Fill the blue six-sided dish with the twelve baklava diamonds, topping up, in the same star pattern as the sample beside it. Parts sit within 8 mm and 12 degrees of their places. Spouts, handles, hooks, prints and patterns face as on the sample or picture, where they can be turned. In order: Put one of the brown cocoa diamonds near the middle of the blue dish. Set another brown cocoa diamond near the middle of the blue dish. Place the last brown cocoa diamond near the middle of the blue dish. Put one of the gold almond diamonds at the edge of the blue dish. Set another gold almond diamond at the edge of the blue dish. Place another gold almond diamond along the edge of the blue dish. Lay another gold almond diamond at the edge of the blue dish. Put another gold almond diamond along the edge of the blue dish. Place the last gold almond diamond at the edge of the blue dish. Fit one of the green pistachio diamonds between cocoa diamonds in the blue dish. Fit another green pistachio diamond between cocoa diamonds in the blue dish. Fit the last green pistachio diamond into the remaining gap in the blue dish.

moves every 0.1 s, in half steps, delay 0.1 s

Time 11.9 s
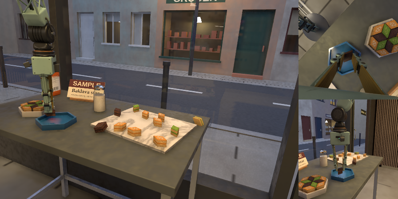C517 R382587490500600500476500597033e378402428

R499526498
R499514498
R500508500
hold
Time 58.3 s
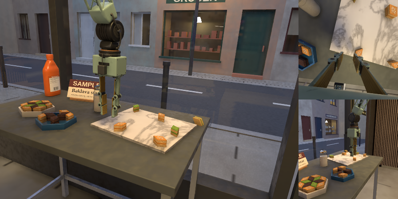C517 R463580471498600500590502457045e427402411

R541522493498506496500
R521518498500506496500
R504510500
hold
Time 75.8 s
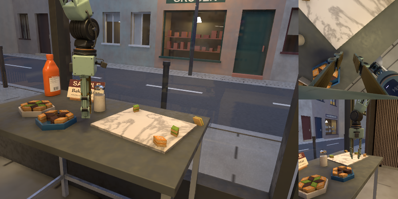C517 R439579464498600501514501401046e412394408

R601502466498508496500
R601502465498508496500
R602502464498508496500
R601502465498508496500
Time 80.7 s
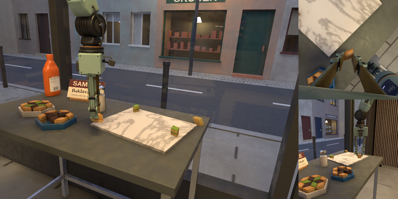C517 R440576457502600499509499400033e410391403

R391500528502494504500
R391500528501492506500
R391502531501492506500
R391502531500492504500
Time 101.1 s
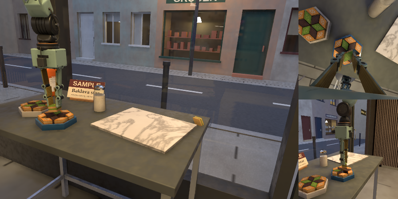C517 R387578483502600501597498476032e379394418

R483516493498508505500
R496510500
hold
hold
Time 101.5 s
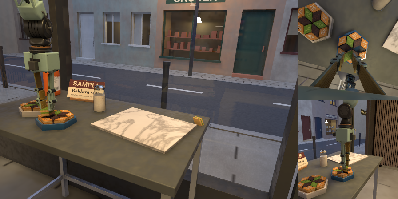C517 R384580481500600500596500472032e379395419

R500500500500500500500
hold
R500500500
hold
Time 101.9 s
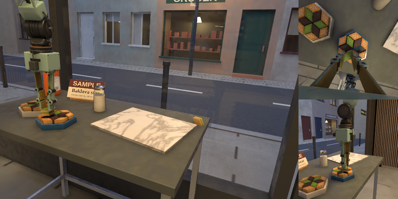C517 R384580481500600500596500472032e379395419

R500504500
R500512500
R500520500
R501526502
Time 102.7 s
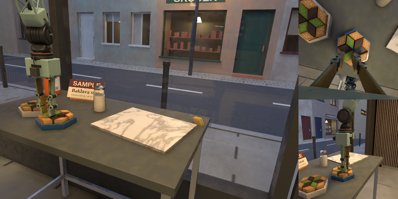C517 R384588481500600500596500472032e379399425

R500508500
hold
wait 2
R500500500500502500505
hold
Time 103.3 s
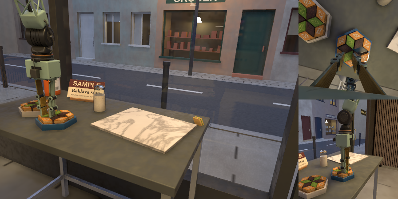C517 R384589481500600500596500472032e379400426

R500500500500500500500
hold
hold
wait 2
R500482500502500499500
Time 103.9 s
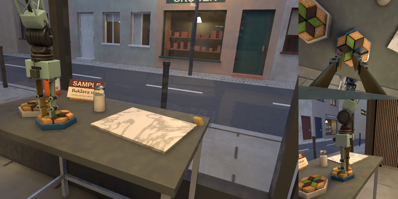C517 R384589481500600500596500472038e379400426

R507462501504500500500
R534446506504502498500
R566450512500502496500
R592460520497504495503
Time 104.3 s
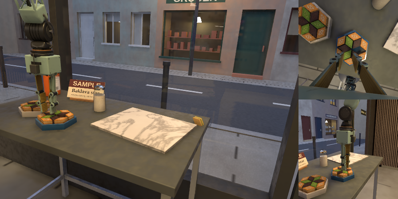C517 R388580482501600503596500471038e382395418

R604472518497508493503
R612482521497510493500
R612488521496508491500
R612492521494508492500
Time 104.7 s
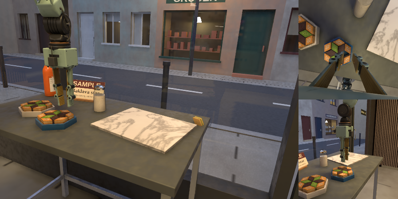C517 R410575486504600500594497466041e393396418

R612494521495508489500
R612496521495508489500
R614496520495508489500
R614500520495508489500
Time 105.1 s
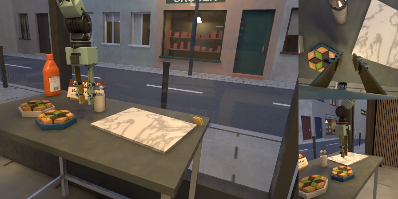C517 R433573491507600495592491461041e404400421

R614500520494506487500
R612502519494506487500
R612504521494506487500
R616506519496506487500
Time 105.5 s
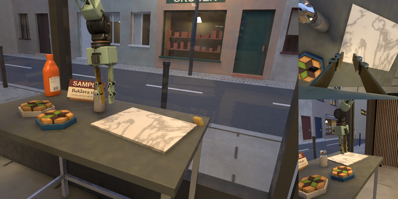C517 R456573495512599490589485457041e414407426

R614506520496506487500
R613506518496506487500
R614508520496506487500
R614510520496506487500
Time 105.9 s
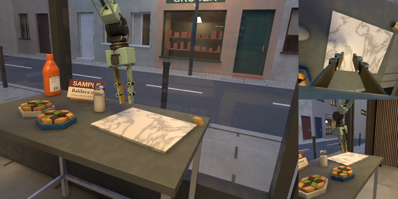C517 R480574499517597486586478454041e425416431

R613510518496506487500
R613512518496506487500
R613512518496506487500
R613516518497506486500
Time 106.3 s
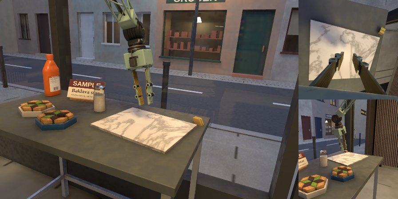C517 R503575503522596481582471450041e437427437

R613516518497504486500
R613516517497504486500
R614520516497506484500
R614524516498506483500
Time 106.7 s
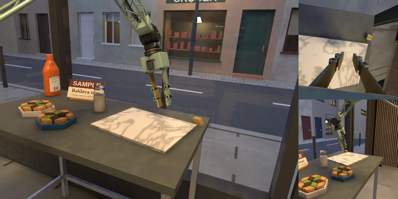C517 R526578506527594477578465448041e448441442

R612526515498506483500
R612528510499506485500
R609534509499506485500
R593538504497504486500
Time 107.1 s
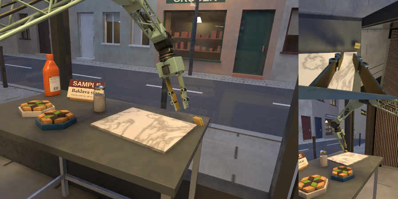C517 R549583509532591473572458444041e460459446

R572536501494502487500
R542528500495502489500
R521520497493500490500
R505510497
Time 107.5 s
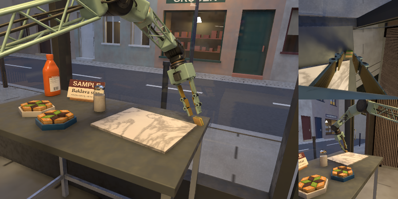C517 R562589509536588469567452444041e465471449

hold
hold
hold
hold
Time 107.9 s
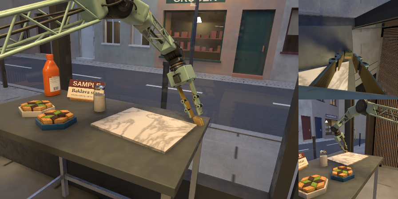C517 R562590509538587468567450445041e464471449

hold
R503506496
R507512492
R510520488500502500500
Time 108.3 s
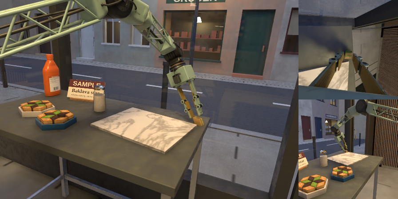C517 R563591508539586468567450445041e464471449

R511522490
R510520493
R508516494
R505510496
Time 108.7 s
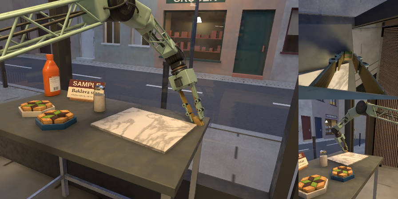C517 R565595506538586467566450444041e466474449

R503506496
hold
R500502500
hold
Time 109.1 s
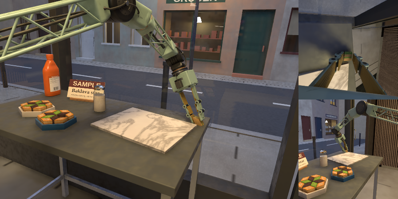C517 R565596506538586468566450444041e466474449

R500500500500500500492
hold
hold
hold
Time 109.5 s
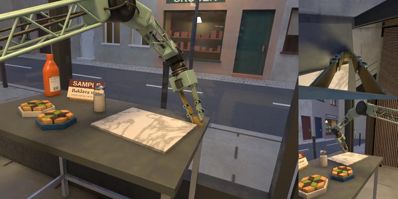C517 R565596506538586468566450444033e466474449

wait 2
R500482500
R496462500500498500500
R471444494500492500500
R440442487500488500500
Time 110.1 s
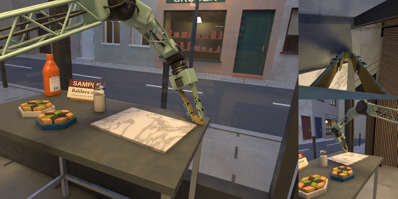C517 R565591506539586468567450445033e464467447

R410454479500486500500
R396472477501484502500
R388488476499484503500
R388494475497486504500
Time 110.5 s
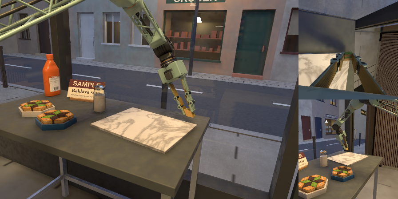C517 R546583501544586474572449453033e450444442

R388498476497486504500
R388500476498486505500
R389500474498488505500
R388504475498488505500
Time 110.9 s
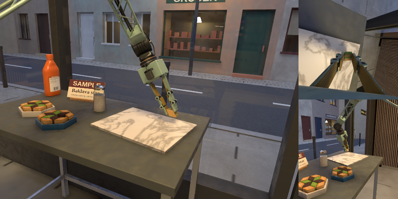C517 R523583496547586479577449462033e437429439

R390510475497486504500
R395516475497486504500
R413528480498486505500
R436534487498488505500
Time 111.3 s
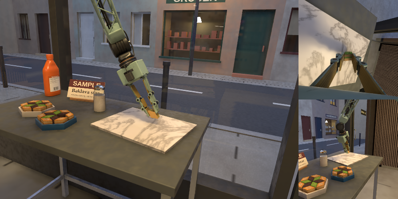C517 R500585491549586485581449471033e425421437

R465532492497490504500
R488522497497492504500
R497512499
hold
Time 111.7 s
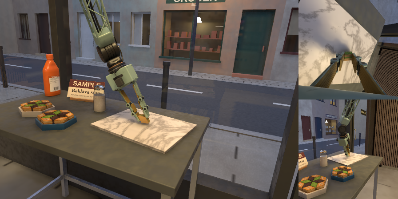C517 R494591490549586488583449478033e423422438

hold
hold
hold
hold
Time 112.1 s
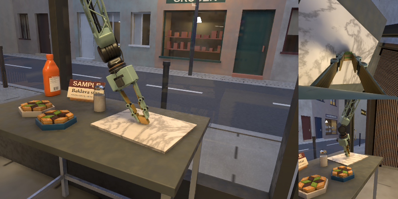C517 R494591490549587487584450478033e423422438

R502504499
R502508499
R501510502
R500508500
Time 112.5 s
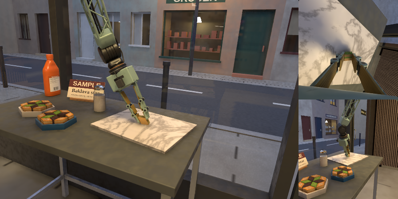C517 R494592490548587487584450478033e424422439

hold
R500500500
hold
hold
R500500500500500500507
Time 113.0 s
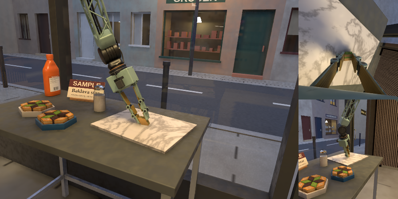C517 R494593490548587487584450478033e424423439

hold
hold
hold
hold
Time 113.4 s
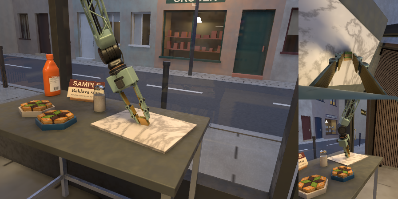C517 R494593490548587487584450478040e424423439

hold
R501498502492504502500
R502496504482510504500
R502496508477514507500
R501496506472518507500
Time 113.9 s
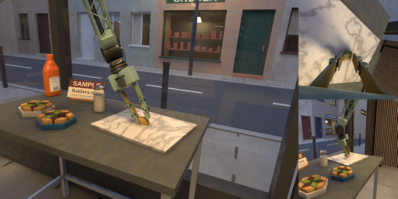C517 R494592490545586476584450478040e425427443

R501496506470518508500
R500498509469518509500
R501500506468518507500
R501502506470518506500
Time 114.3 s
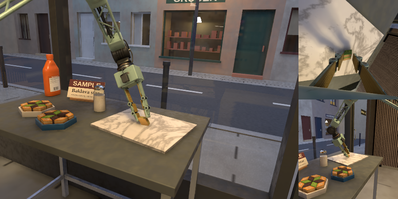C517 R494591492535581453584451477040e429442453

R501504506470518506500
R502504504468518507500
R502508504470516506500
R502508504473514504500
